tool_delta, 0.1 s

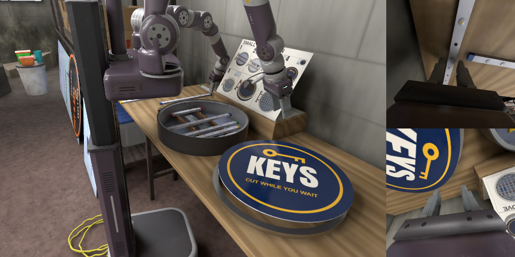R 309 327 776, 36 93 10, -27 -1 96, 50. L 146 504 1511, -15 95 27, -87 1 -50, 32. Base. Camera 530, 1 46 89, 100 -2 0

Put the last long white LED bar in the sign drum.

R500500500500500500500 L502500509501500500500 B500500500
